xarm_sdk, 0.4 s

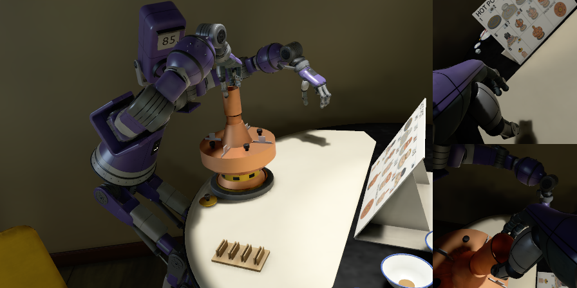R 389 -1 355, 2 0 -100, 0 100 0, 51, tips 15 13 125, 24 80 125, 6 80 125, -10 43 56. L 579 344 193, 0 0 -100, -95 31 0, 60, tips 14 -9 124, 24 -84 125, 6 -84 125, -10 -40 66. Base. Camera 931 -1116 712, -45 80 -40, 89 43 -14
right.set_servo_cartesian([389.3, -1.0, 355.0, -179.8, 0.9, 179.7])
right.set_gripper_position(455)
right.move_thumb(14.8, 13.4, 124.5)
right.move_index(23.8, 79.7, 125.1)
right.move_middle(6.1, 79.8, 125.3)
right.move_ring(-9.9, 42.7, 55.9)
left.set_servo_cartesian([578.9, 343.6, 193.3, 179.8, 0.0, -108.0])
left.set_gripper_position(533)
left.move_thumb(14.5, -9.2, 124.2)
left.move_index(24.0, -84.4, 125.1)
left.move_middle(6.2, -84.4, 125.3)
left.move_ring(-9.9, -40.4, 65.9)
base.move(0.0, 0.0, 0.0)

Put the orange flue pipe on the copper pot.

right.set_servo_cartesian([389.4, -0.7, 331.2, -179.8, 1.1, 179.8])
right.set_gripper_position(324)
right.move_thumb(15.3, 30.5, 122.5)
right.move_index(22.9, 71.9, 124.2)
right.move_middle(6.1, 69.7, 123.4)
right.move_ring(-9.9, 42.7, 55.8)
left.set_servo_cartesian([578.8, 343.6, 193.2, 179.8, 0.0, -108.0])
left.set_gripper_position(532)
left.move_thumb(14.5, -9.3, 124.3)
left.move_index(24.0, -84.6, 125.1)
left.move_middle(6.2, -84.8, 125.3)
left.move_ring(-9.9, -40.5, 65.4)
base.move(0.1, 0.1, 0.0)
